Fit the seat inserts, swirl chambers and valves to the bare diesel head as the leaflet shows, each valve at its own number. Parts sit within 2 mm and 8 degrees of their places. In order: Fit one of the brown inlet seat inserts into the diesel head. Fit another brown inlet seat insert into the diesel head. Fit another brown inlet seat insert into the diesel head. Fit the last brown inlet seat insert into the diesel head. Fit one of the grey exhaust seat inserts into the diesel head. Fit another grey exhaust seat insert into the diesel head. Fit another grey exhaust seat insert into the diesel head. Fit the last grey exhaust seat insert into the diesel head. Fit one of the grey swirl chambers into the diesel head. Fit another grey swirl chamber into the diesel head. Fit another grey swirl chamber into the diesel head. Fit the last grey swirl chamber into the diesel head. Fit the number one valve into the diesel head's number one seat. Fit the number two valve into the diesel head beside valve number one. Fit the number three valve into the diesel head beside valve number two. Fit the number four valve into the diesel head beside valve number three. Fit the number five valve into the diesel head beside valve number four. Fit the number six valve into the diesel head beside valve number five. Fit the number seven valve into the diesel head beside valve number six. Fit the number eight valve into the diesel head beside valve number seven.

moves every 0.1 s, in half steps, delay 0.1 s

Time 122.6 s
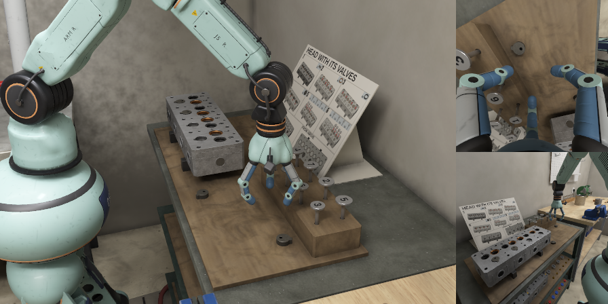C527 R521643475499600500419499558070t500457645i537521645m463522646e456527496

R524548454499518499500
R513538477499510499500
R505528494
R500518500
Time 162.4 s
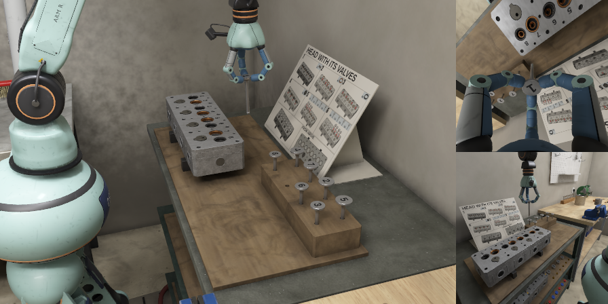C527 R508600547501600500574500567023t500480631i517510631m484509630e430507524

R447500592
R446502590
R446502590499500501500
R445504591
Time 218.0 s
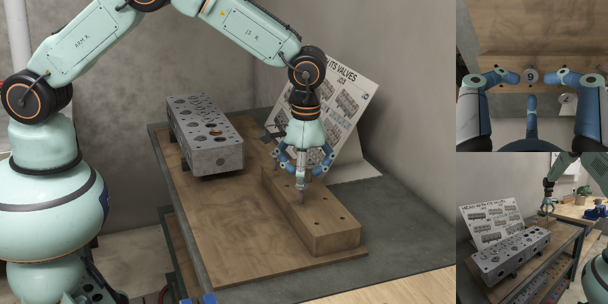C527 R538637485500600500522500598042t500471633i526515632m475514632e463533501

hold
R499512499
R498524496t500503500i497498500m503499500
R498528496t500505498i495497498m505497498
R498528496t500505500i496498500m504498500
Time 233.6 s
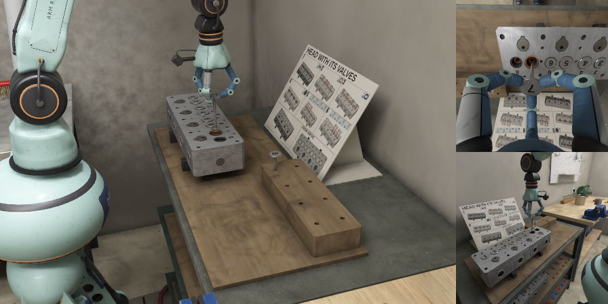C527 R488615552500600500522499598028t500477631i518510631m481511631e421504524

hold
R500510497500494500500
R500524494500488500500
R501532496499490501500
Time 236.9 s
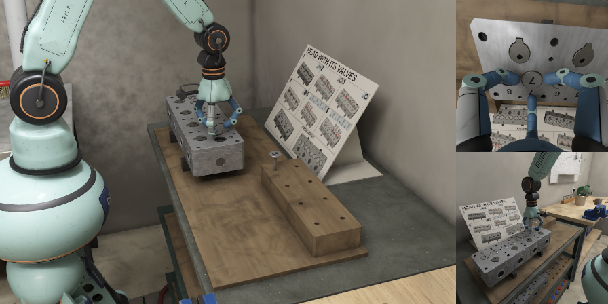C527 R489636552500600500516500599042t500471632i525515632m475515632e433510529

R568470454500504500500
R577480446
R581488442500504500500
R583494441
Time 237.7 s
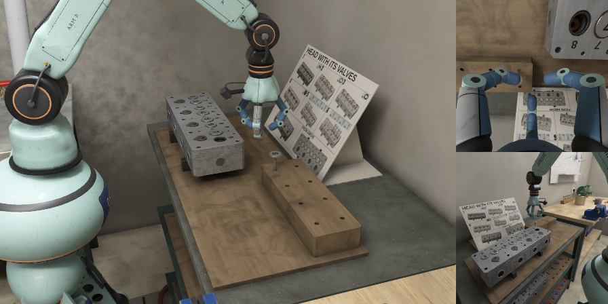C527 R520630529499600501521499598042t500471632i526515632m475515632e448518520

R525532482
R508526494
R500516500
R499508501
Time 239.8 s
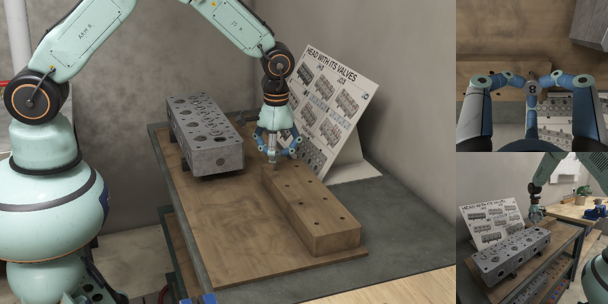C527 R526644524500600500522500597023t500481631i518510631m483510631e458527519

Ri477488483m523487482
hold
R500498500
R500490500
R500480500
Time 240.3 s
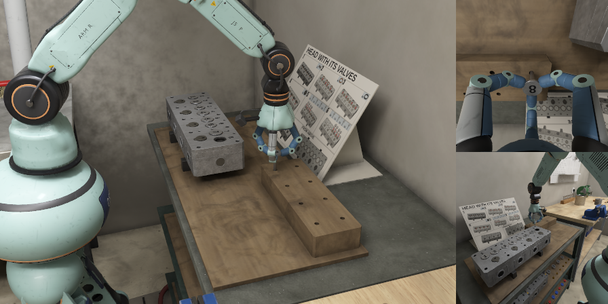C527 R526644524500600500522500597023t500481631i518510631m483509631e458527519

R499464499
R499448499
R500428500
R500414500
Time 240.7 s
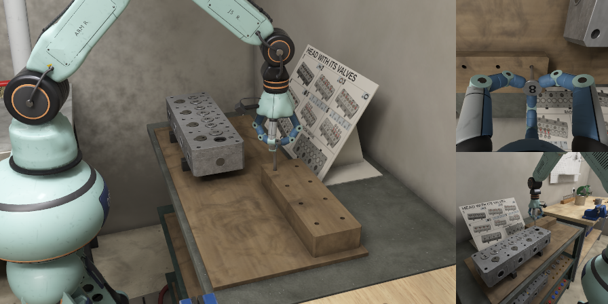C527 R526635524500600500522500597023t500481631i518510631m483509631e455524519

R496402502
R486400506
R462412520
R437432532
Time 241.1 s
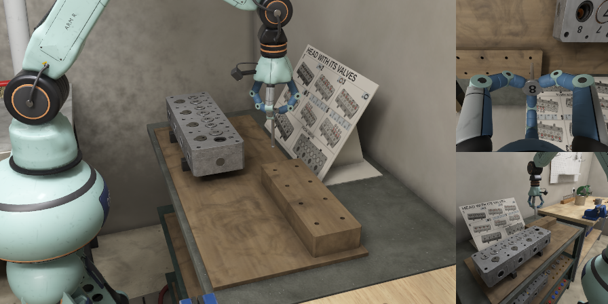C527 R524613525501600500522500597023t500481631i518510631m483509631e446516518

R418452541
R407474544
R404494544
R410510544
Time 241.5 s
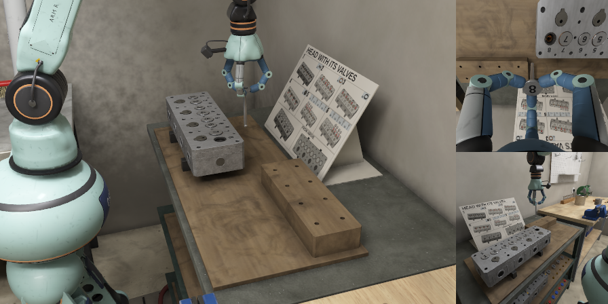C527 R506604535501600500522500597023t500481631i518510631m483509631e429507520

R425526537
R449536526
R475536512i476489483m523489482
R492532503
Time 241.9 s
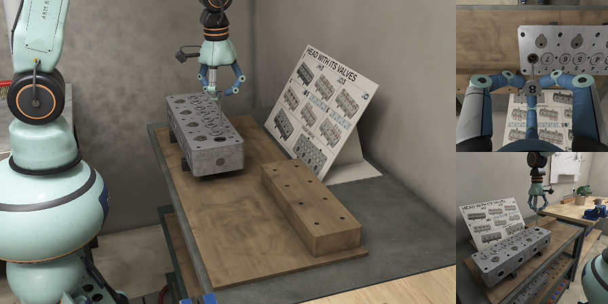C527 R492610542501600500522500597023t500481631i518510631m483509631e420503520

R499522501
R500512500
R500506500
hold
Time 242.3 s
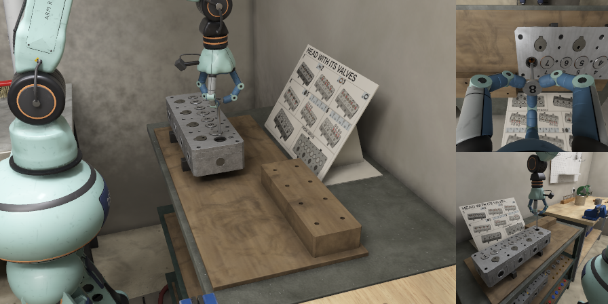C527 R491615542500600500522500597023t500481631i518510631m483510631e421504521

hold
R500512500500502500500
R500524500500504500500
R500532500
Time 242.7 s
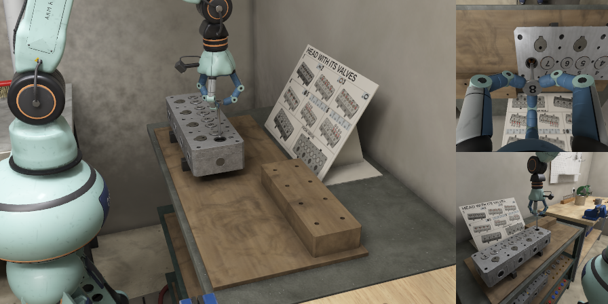C527 R491617542500600500523500597023t500481631i518510631m483510631e422504521

R500536500
R500538500
R500538500
R501538499
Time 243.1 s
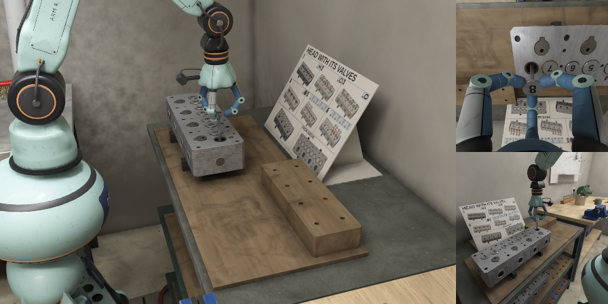C527 R491625542500600500524500597023t500481631i518510631m483510631e427506523

R501540499
R500538500
R499538499
R499534499
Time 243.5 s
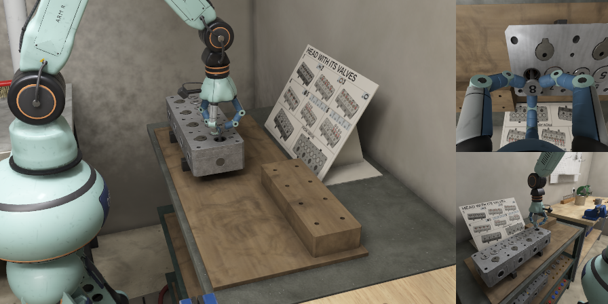C527 R491633542500600500524500597023t500481631i518510631m483510631e432509524

R500526500i476489481
R500516500
R500510500
hold
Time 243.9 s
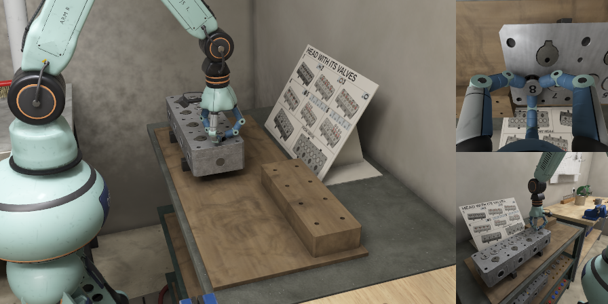C527 R491639542500600500524500597023t500481631i518510631m483510631e436511525

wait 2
Rt500508495i486494492m513494492
R500498500t500500501i499500500m501500500
Rt500498500i501501500m499501500
Rt500496500i503502500m497501500
Rt500496499m498501499
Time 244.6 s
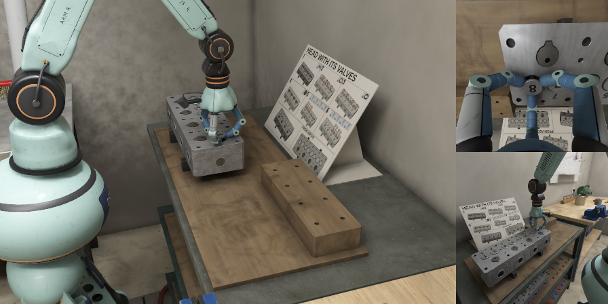C527 R491639542500600500524500597028t500479632i520511632m481511632e436511525

hold
Ri501501500m498501500
Rt500499501i501501501m498501501
Rt500499501m498501501
Rt500499501i501500501
R500498500t500494501i505503500m495503501
R500486500500498500500i505503500m495503501
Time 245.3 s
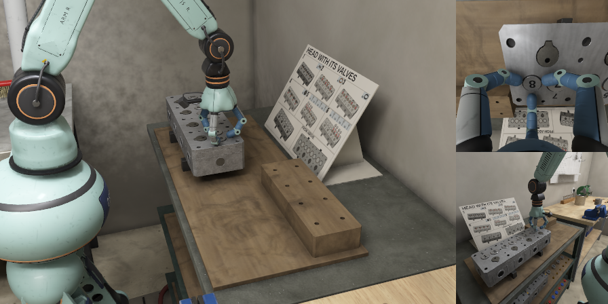C527 R491639542500600500524500597035t500474632i522513633m478513632e436511525

R500472503500496500500
R499450510
R496432521i501500500
R492422541
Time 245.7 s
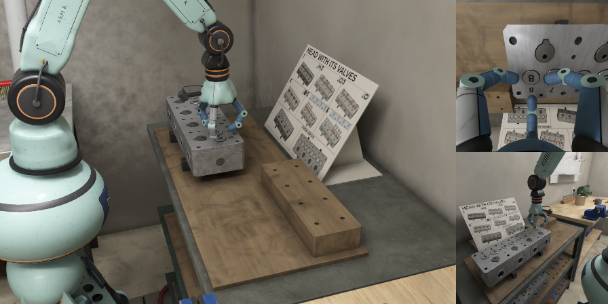C527 R491632543500600500522500597045t500469633i526516633m474515633e432509524

R491418557
R490418567
R491422568
R493440554
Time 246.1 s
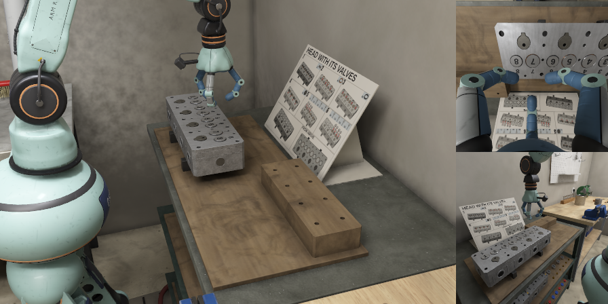C527 R490614554501600500522500597046t500469633i527515633m473515633e422505525

R494462536
R498478520
R499488510
hold
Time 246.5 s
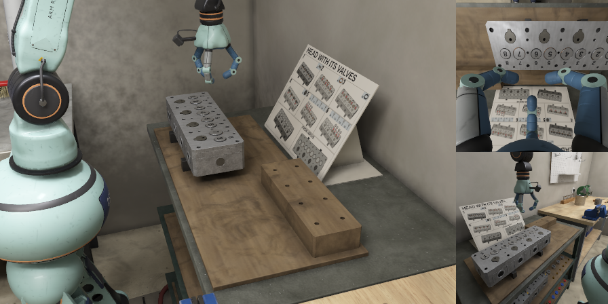C527 R488604563500600500522500597046t500469633i527515633m473515633e419504526

hold
hold
hold
hold
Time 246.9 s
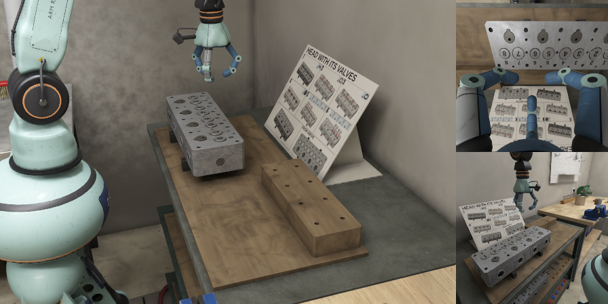C527 R488604564500600500522500597046t500469633i527515633m473515633e419504526

hold
hold
hold
hold
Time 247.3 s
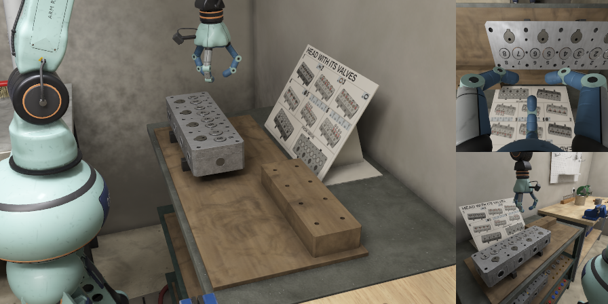C527 R488604564500600500522500597046t500469633i527515633m473515633e419504526

done
